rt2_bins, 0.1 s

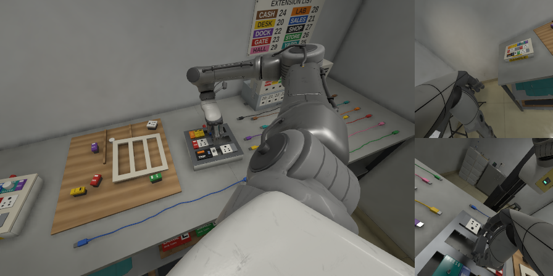R 414 -525 100, 0 1 -100, -80 60 0, 41, tips 14 21 134, 26 78 135, 7 78 135, -12 46 60. L 406 561 310, 0 0 -100, -100 0 0, 104, tips 9 10 133, 25 -112 135, 6 -113 135, -11 -113 131. Base. Head -52 46. Camera 102 -64 642, 42 -55 -72, -79 -61 0

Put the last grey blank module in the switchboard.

0 128 128 127 127 127 128 191 128 131 127 128 126 127 128 127 127 128 128 128 128 128 128 128 128 128 0 128 128 128 128 128 128 128 128 128 128 128 128 128 128 128 128 128
